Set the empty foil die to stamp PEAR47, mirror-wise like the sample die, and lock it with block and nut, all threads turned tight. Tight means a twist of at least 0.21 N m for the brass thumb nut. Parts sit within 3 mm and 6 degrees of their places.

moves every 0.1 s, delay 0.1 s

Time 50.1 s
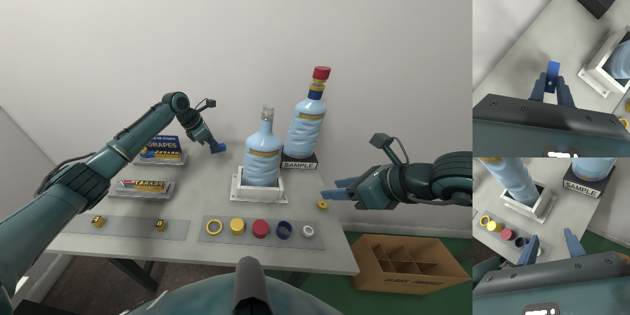C540 R560586321462576552581500559050e635550241 L480598379546587518536500407022e418568306

L452488486500508500500
L451490484500508500500
L452491481500508500500
L454492479500508500500
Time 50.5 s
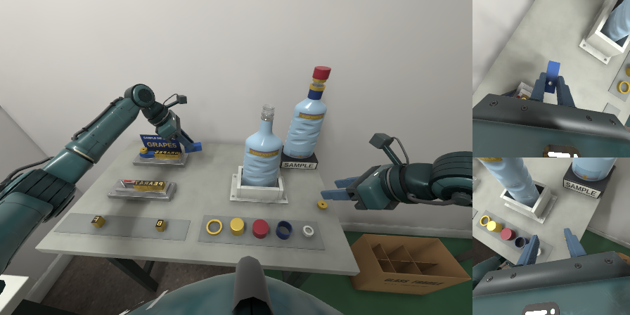C540 R560586321462576552581500559050e635550241 L459593373548587512524500403022e405566299

L454495477500508500500
L454496475500508500500e471493477
L456498473499507500500
L456499472499507500500
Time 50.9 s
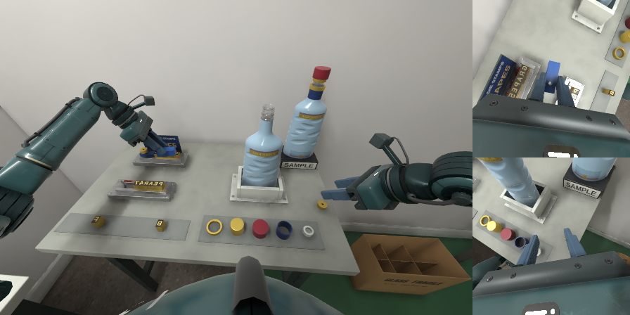C540 R560586321462576552581500559050e635550241 L438590363550587507512500401022e392565290

L457500471500508500500
L457500471500508500500
L458503472500508500500
L462508474500507501500
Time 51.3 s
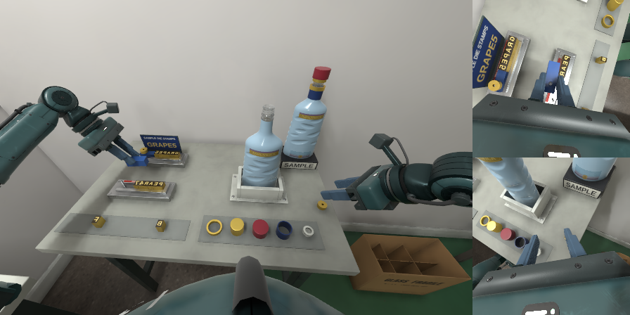C540 R560587321462576552581500559050e635550241 L419590350550586501501500400022e381562278

L476517484500504501500
L490523494
L498517499
hold
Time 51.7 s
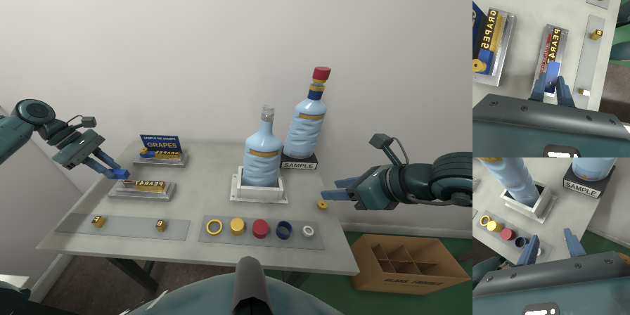C540 R560587321462576552581500559050e635550241 L408597342550587497494500400022e377561270

hold
hold
L500500501
L501502502
L501504502500501500500
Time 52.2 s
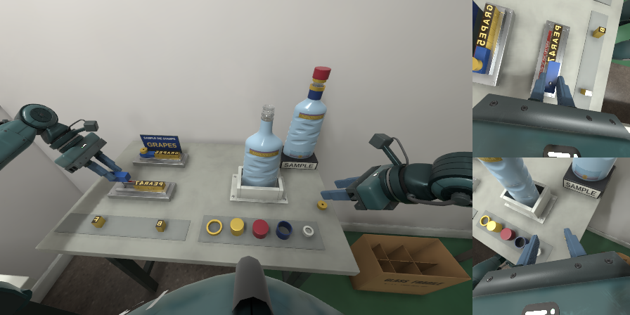C540 R560587321462576552581500559050e635550241 L408598342550587497494500400022e377561269

L501504503
L502504503500501500500
L502504502500501500500
L500503501
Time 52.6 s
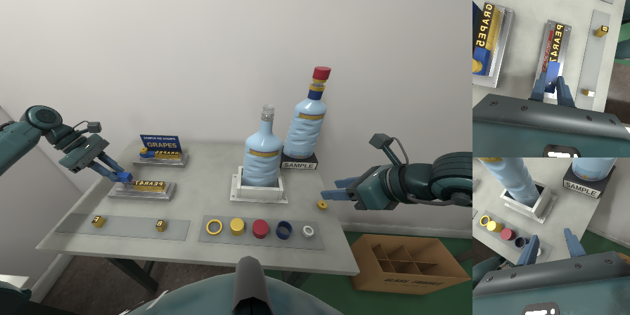C540 R560587321462576552581500559050e635550241 L408600343550587496493500400022e378562271

L499503500
L500503500
L500503500
L500504500
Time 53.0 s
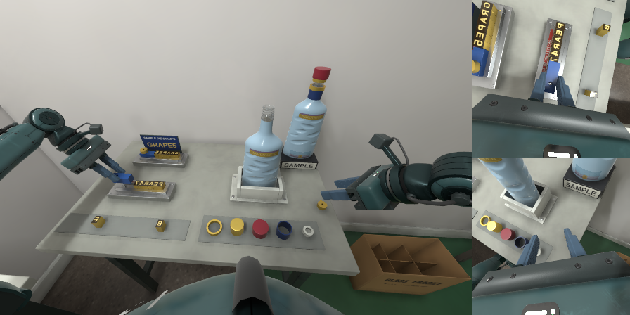C540 R560587321462576552581500559050e635550241 L409602344550587496492500400022e378563271

L500505500
L500505500
L499505500
L499505500
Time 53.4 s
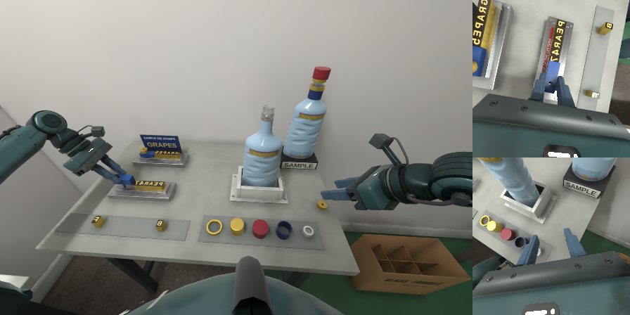C540 R560587321462576552581500559050e635550241 L409604344550587496492500400022e378564271

L499505500
L500505500
L500505500
L499504500
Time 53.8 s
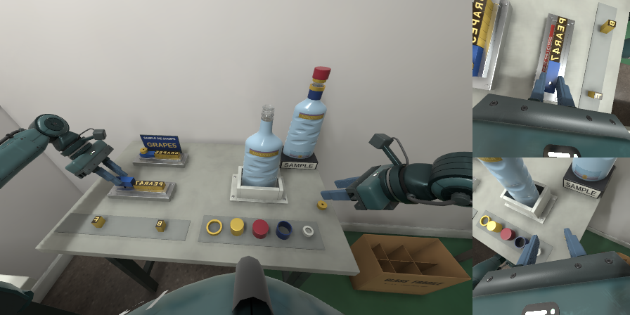C540 R560587321462576552581500559050e635550241 L409606344550587496492500400022e378564271

L499504500
L499505500
L499505500
L499505500
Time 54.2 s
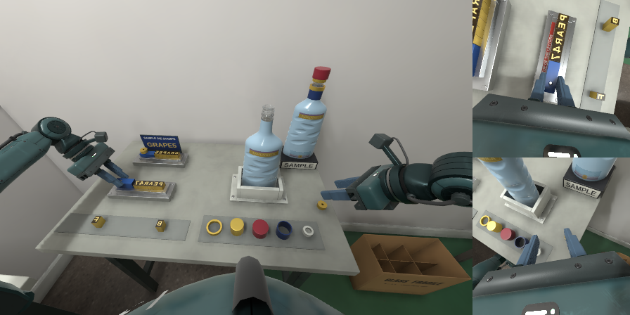C540 R560587321462576552581500559050e635550241 L409608344550587496492500400022e379565271

L499505500
L499505500
L499504500
hold
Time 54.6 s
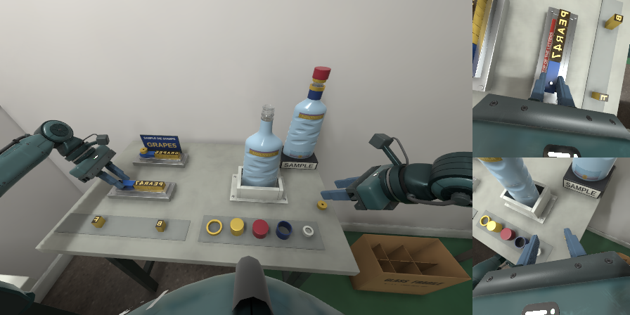C540 R560587321462576552581500559050e635550241 L409610344550587496492500400022e379566271

hold
R504512506500501500500 L499501500500500500514
R508524511500502500500 L499500500
R510530513500503500500 L500499500
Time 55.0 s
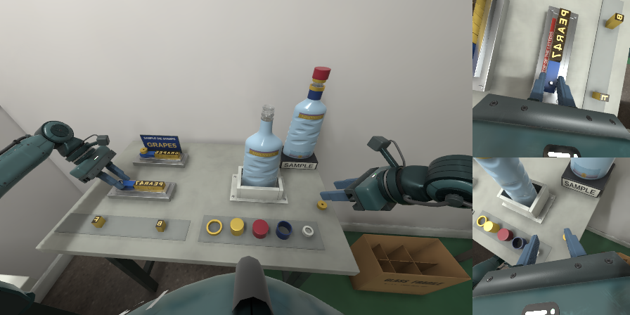C540 R561590323463576552582500558050e635550241 L408611344550587496492500400028e379566271

R510531514500503500500 L501496500
R510531514500503500500 L501485499
R509531513500503500500 L500474498
R506527509 L499464493
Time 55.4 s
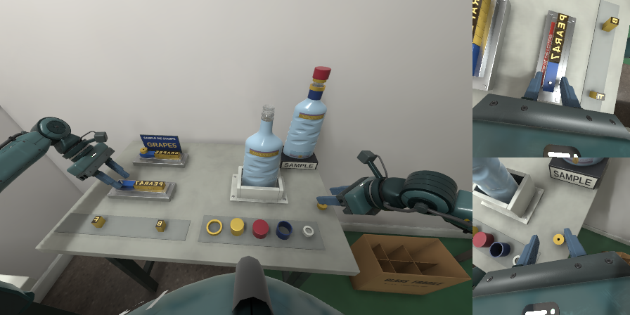C540 R565604329465576554584501554050e634556242 L409606343550587496492500400036e378565270

R503521505500501499500 L500459488
R502511502 L499457484
L499459482
L499465484e492484491
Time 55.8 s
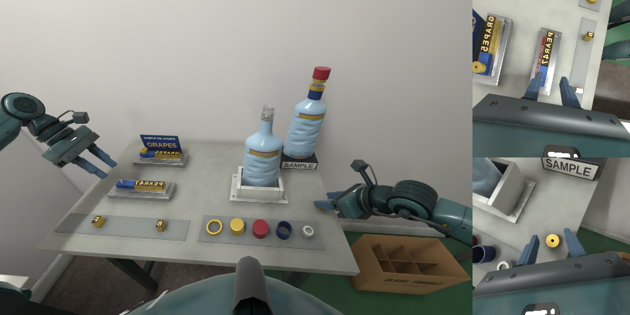C540 R566611331466577555585500553050e632560243 L408588338550587497493500400036e375559268

R500500500 L499474488e494487493
L500486494
hold
L500500500
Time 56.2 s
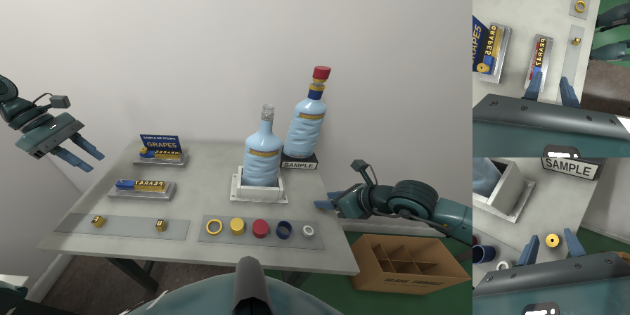C540 R566611331466577555585500553050e632560243 L408578334549587496492500400036e372553264

hold
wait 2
R500507499500500500496
R500513499
R500512500
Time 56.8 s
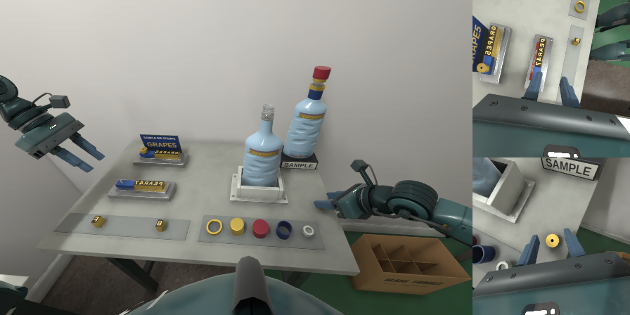C540 R566612331466577555585500553046e632561243 L408579334550587496492500400036e372553264

R500508500500500500470
hold
R500502500
hold
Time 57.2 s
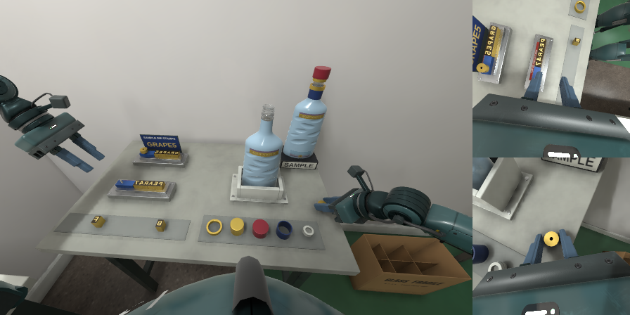C540 R566616331466577555585500553028e632562243 L408579334550587496492500400036e372553264

hold
R498487499
R494474498
R482470493
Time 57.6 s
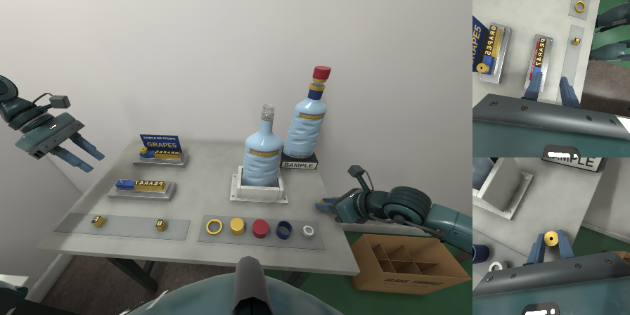C540 R566614330466577554585500553025e632562243 L408579334550587496492500400036e372553264

R471473487
R464475484
R461477484
R459480486e486520528
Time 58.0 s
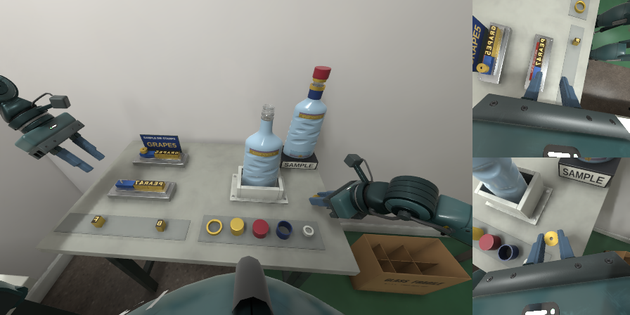C540 R555602325466577555585500553025e631563247 L408579334550587496492500400036e372553264

R457482488500499501500
R455485492500495501500
R454489496500493500500
R460492499500493500500
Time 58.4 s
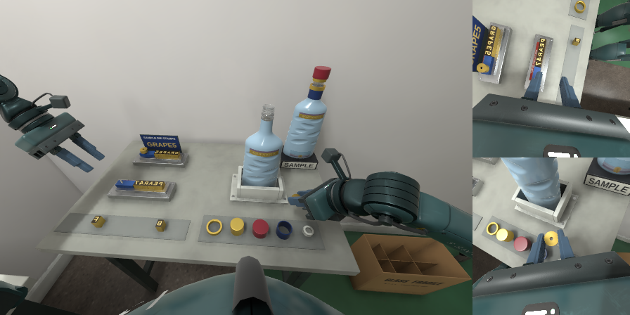C540 R536594320464576554583500555025e622573261 L408579334550587496492500400036e372553264

R470495500500494500500
R484497500
R495499500
hold
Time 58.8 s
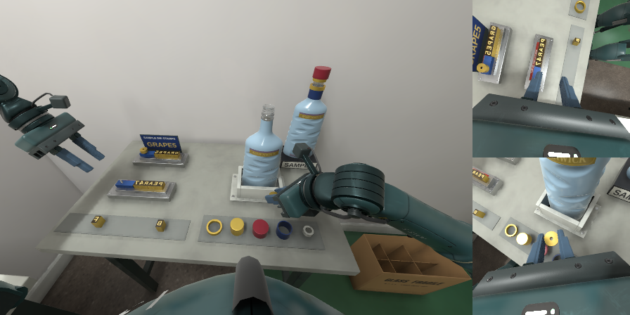C540 R523591319460576551579500562025e612579273 L408579334550587496492500400036e372553264

hold
hold
B500503501
B500507503
B499512505
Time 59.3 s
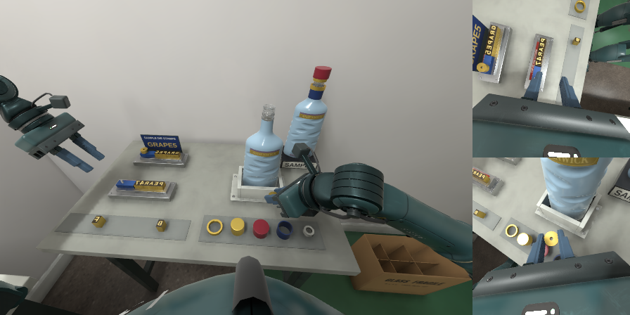C540 R523591319460576551579500562025e612579273 L408578334550587496492500400036e373553264

B499517507
B499522509
B499526510
B499529511
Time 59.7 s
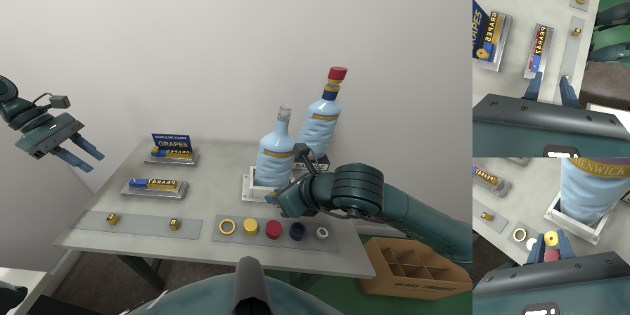C540 R523591319460576551579500562025e613579272 L408579334550587496492500400036e374553265

B498532513
B498534514
B498535514
B498536514
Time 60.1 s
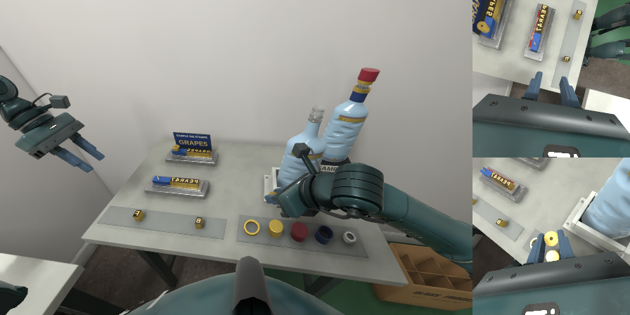C540 R523591319460576551579500562025e614579272 L408579334550587496492500400036e375553265

B498537514
B499536514
B499534514
B498531513
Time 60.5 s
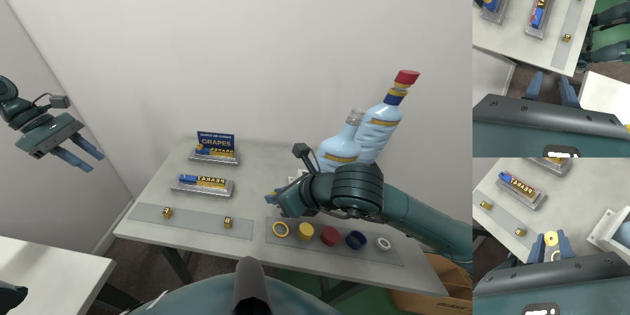C540 R523591319460576551579500562025e614579272 L408579334550587496492500400036e375553265

B498529512
B499526511
B499522509
B499518507
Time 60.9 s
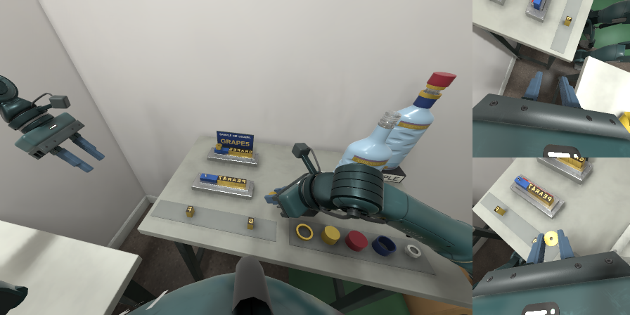C540 R523591319460576551579500562025e613579272 L408579334550587496492500400036e374553265

B499513505
B500508503
B500504501
hold
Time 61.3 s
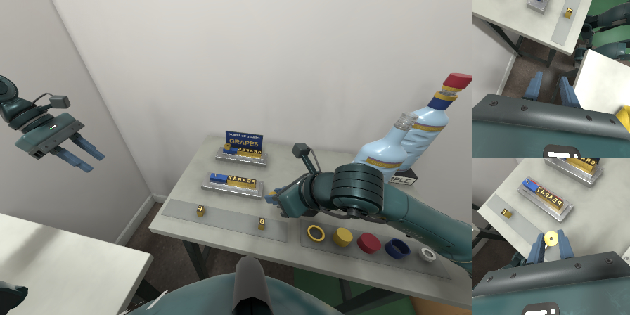C540 R523591319460576551579500562025e612579273 L408579334550587496492500400036e373553264

hold
hold
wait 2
R489501509500502500500
R477502518500503500500
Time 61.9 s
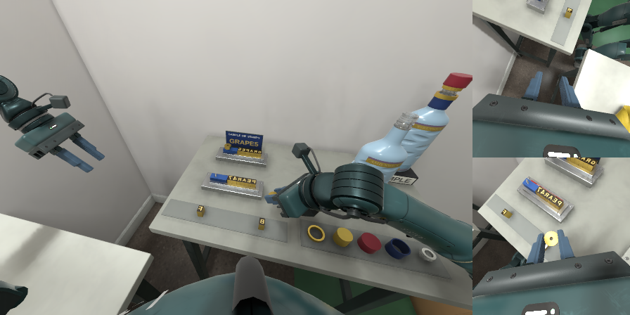C540 R523591319460576551579500562025e612579273 L408579334550587496492500400036e372553264

R468503525500505500500
R465504528500506500500
R463505529500506500500
R462505530501506500500
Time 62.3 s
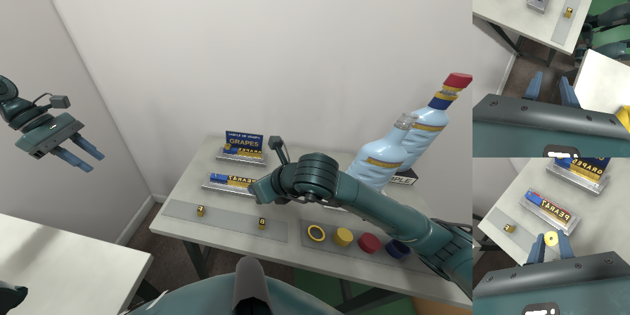C540 R511593329464577553583500556025e596582284 L408579334550587496492500400036e372553264

R462504530501505500500
R463504529500505500500
R464504529500505500500
R465504529501505500500
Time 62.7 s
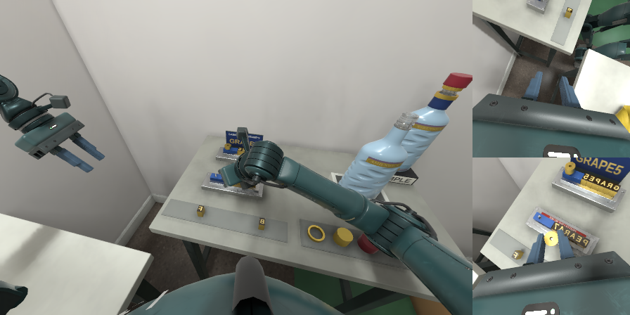C540 R494595342469577556587500549025e577583294 L408579334550587496492500400036e372553264

R472507523501504501500
R482508515500503501500e483494506
R492506508e494494504
hold
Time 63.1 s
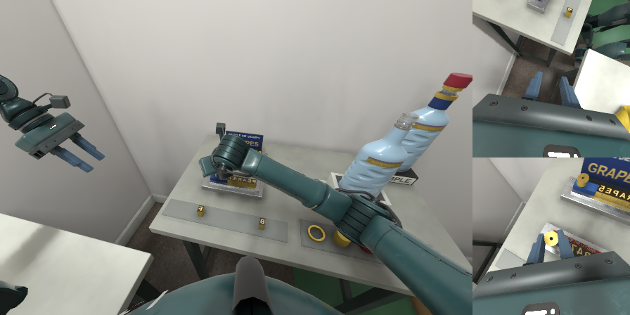C540 R482598352472577558590500543025e564580298 L408579334550587496492500400036e372553264

R500500500
hold
hold
R501502500
R502505501
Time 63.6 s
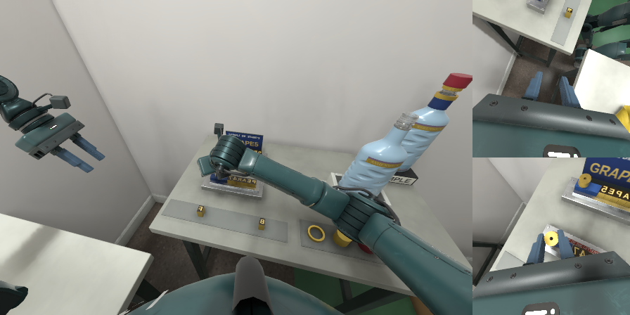C540 R481599353472577558590501543025e564579298 L408579334550587496492500400036e372553264

R502505501
R501504500
R500503500
R499503500
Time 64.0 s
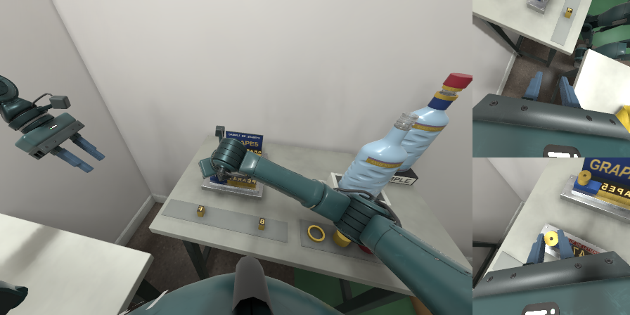C540 R481601353472577558590501543025e565580298 L408579334550587496492500400036e372553264

R500503500
R500503500
R500503500
R500503499
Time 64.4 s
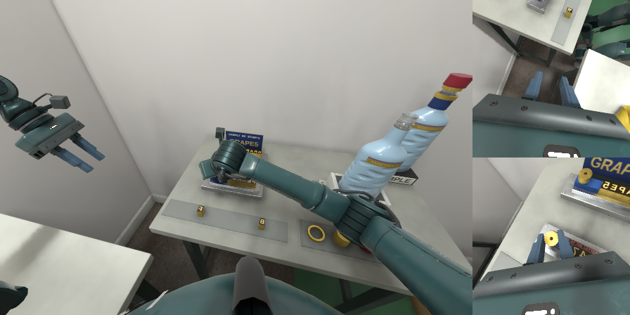C540 R481602353472577558590501543025e565581297 L408579334550587496492500400036e372553264

R500503499
R500503500
R500503500
hold
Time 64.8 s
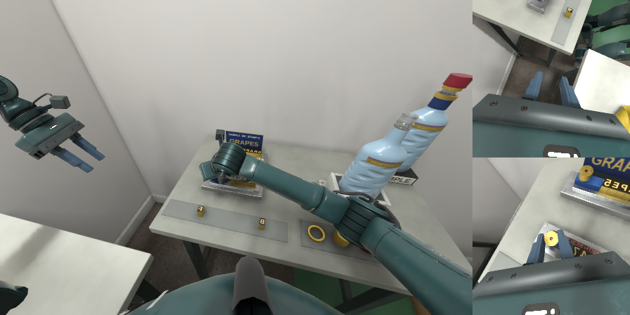C540 R481604353472577558590501543025e565581297 L408579334550587496492500400036e372553264

R500501500
R500501499
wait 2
R500501499500500500511
R500500499500500499500
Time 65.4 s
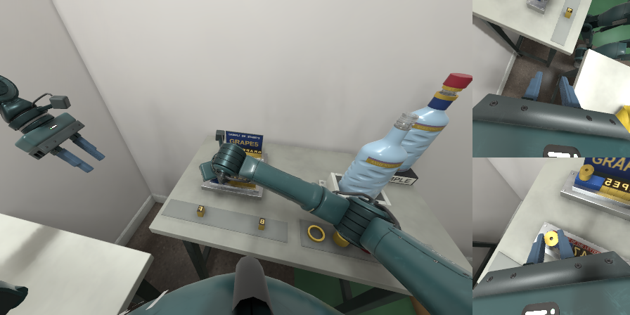C540 R481604353472577558590501543025e565581297 L408579334550587496492500400036e372553264

R500500499496500498500
R500501500491500496500
R501502500487500494500
R500501499485500493500
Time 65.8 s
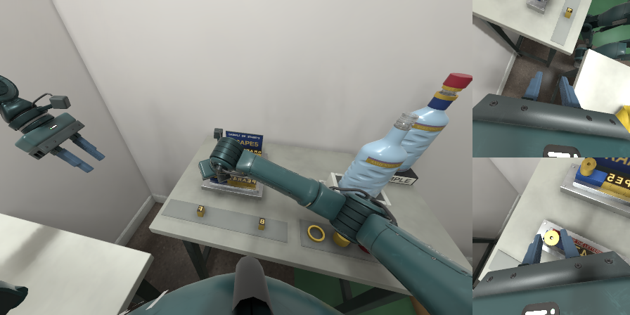C540 R481605353476583550590500543036e563580298 L408579334550587496492500400036e372553264

R500501499484501493500
R500501499485501493500
R501501498485500493500
R501500498485500493500
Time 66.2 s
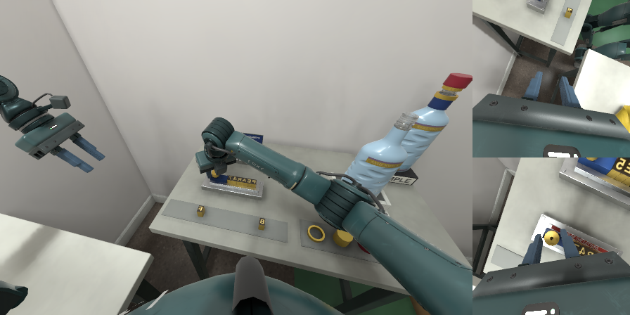C540 R481605353486594530590500543036e554573302 L408579334550587496492500400036e372553264

R500500498485500493500
R500500498485500493500
R500500498487500494500e480477504
R500499499490496495500
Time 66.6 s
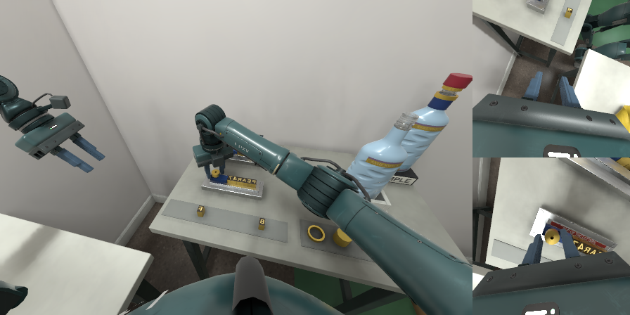C540 R481605352496600507590500543036e544565304 L408579334550587496492500400036e372553264

R501499500495479497500
R500500500498460499500
R501500501499452500500
R500500501500450501500
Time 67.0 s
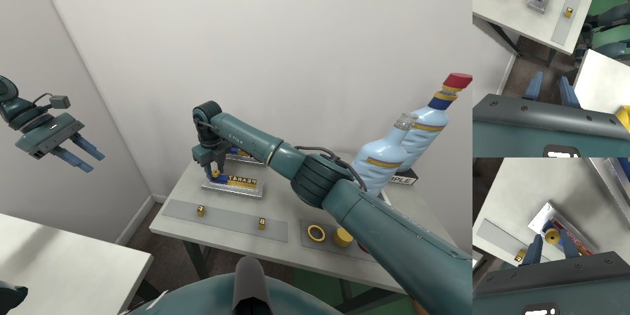C540 R482605352500600500565500576036e539559305 L408579334550587496492500400036e372553264

R500500500500451501500
R500500500500450500500
R500500500500450500500
R500500500500450500500e501499501
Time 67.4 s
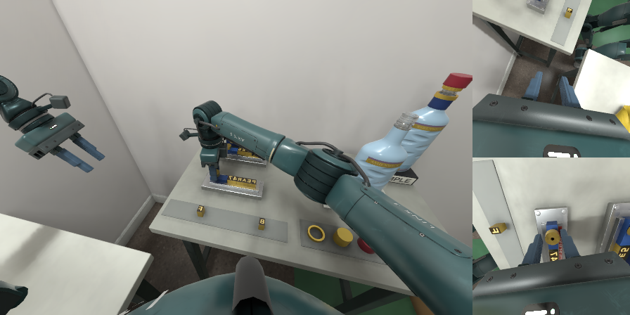C540 R482605352500600500496500600036e540556306 L408579334550587496492500400036e372553264

R500500501500450500500
R500500500499450500500
R500499500499450500500
R500499500500450500500
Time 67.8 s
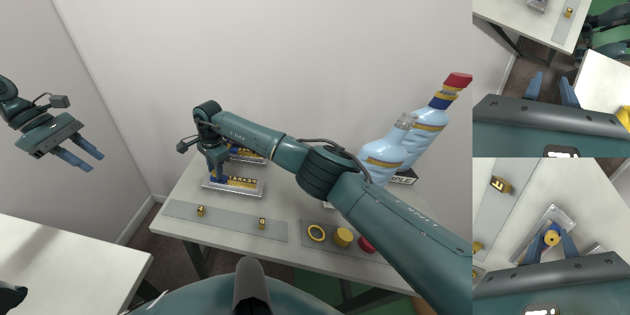C540 R482605352500600500428500569036e541555306 L408578334550587496492500400036e372553264

R500500500500450500500
R500500500499450500500
R500500501499451500500
R500500500500457500483
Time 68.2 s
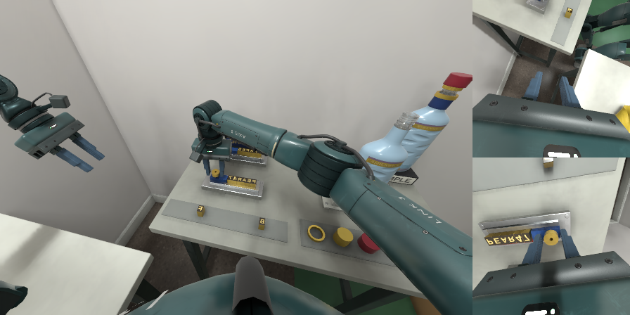C540 R482605352500600500400500501036e541553307 L408578334550587496492500400036e372553264

R500500500500494500500e500503499
R500500500500534500500
R499500499500552500500
R499500499500555500500
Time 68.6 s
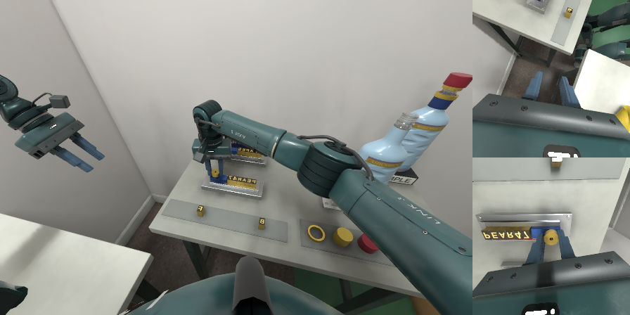C540 R482605352500600500400500510027e541553306 L408579334550587496492500400036e372553264

R499500499500555500500
R500500499501555500490
R500500499501555500500e500508498
R500501499500556500500
